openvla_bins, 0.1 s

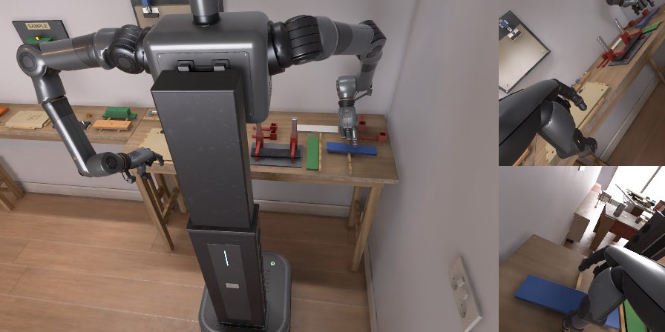R 432 -117 1386, 30 72 63, -28 70 -66, 53, tips 17 -1 123, 28 93 125, 6 44 75, -13 41 67. L -355 12 1236, 18 49 86, -49 80 -35, 32, tips 17 -13 123, 26 -79 125, 6 -44 75, -13 -40 67. Base. Camera 1772, -7 -72 -68

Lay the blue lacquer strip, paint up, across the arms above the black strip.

129 131 131 128 127 129 138 128 130 128 128 127 128 128 128 128 128 128 128 128 128 128 128 128 128 84 128 128 128 128 128 128 128 128 128 128 128 128 128 128 128
